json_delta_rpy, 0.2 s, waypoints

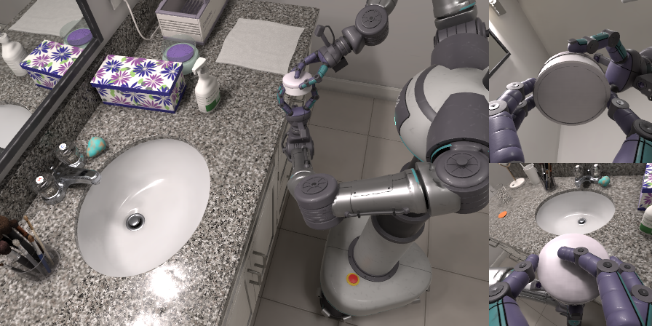R 336 7 249, 72 52 -47, 49 -85 -18, 36, tips 0 -31 96, 8 -4 93, -8 36 97. L 337 9 223, 14 -23 96, -89 -46 2, 53, tips 0 33 96, 8 -31 96, -8 -30 97. Camera 240 588 803, 21 -52 -83, -95 -29 -6

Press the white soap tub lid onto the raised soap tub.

{"right": {"position": {"x": -0.4, "y": 0.6, "z": 0.3}, "rotation": {"roll": -0.3, "pitch": 0.3, "yaw": 0.2}, "grip": 0.42, "thumb": {"thumb_x": 0.0, "thumb_y": 0.4, "thumb_z": 0.0}, "index": {"index_x": 0.0, "index_y": -1.1, "index_z": -1.0}, "middle": {"middle_x": 0.0, "middle_y": 0.9, "middle_z": 0.0}}, "left": {"position": {"x": -0.1, "y": -0.2, "z": 0.2}, "rotation": {"roll": 0.1, "pitch": -0.5, "yaw": 0.1}, "grip": 0.46, "thumb": {"thumb_x": 0.0, "thumb_y": -35.6, "thumb_z": -10.6}, "index": {"index_x": 0.0, "index_y": 30.5, "index_z": -7.7}, "middle": {"middle_x": 0.0, "middle_y": 30.3, "middle_z": -7.9}}}
